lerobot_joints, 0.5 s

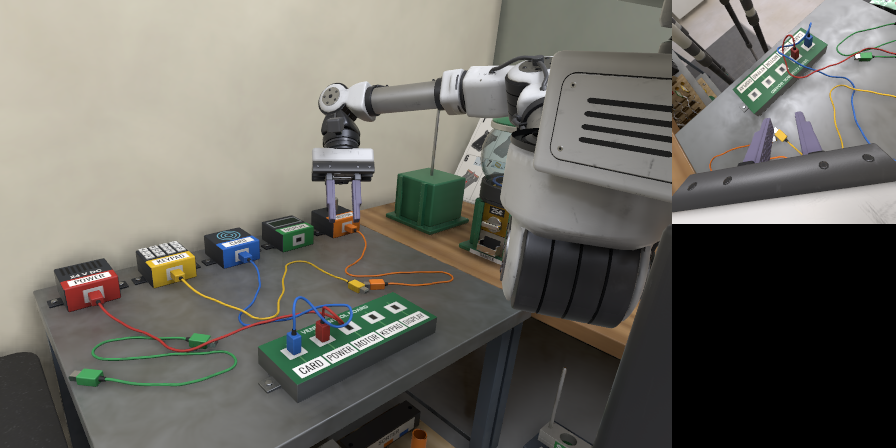R joints 59 110 -103 84 143 -103 55, 671 -99 1001, -53 35 -77, 55 83 0, 32. Torso joints 630. Base. Camera 75 409 1286, 72 -59 -36, -62 -78 3
{"j1.pos": 59.1, "j2.pos": 109.6, "j3.pos": -102.9, "j4.pos": 84.4, "j5.pos": 143.5, "j6.pos": -103.2, "j7.pos": 55.4, "grip.pos": 29, "t1.pos": 629.9, "forward.pos": 0.0, "left.pos": 0.0, "turn_left.pos": 0.0}

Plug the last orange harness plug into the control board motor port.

{"j1.pos": 85.3, "j2.pos": 101.4, "j3.pos": -93.4, "j4.pos": 99.4, "j5.pos": 143.2, "j6.pos": -83.9, "j7.pos": 89.6, "grip.pos": 29, "t1.pos": 631.7, "forward.pos": 0.1, "left.pos": 0.0, "turn_left.pos": 0.0}
